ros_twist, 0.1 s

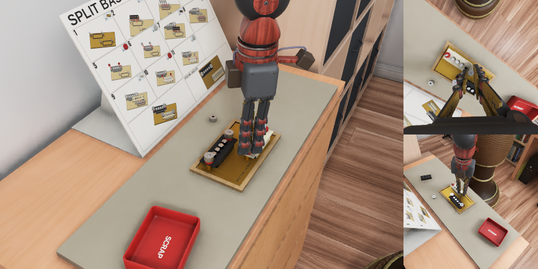R 598 208 845, 0 0 -100, -46 89 0, 14. Camera 481 785 1335, 26 -73 -63, -94 -34 0

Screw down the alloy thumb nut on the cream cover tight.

twist: {linear: {x: -0.001, y: -0.004, z: -0.001}, angular: {x: -0.01, y: -0.02, z: -2.24}}
gripper: {position: 0.007}
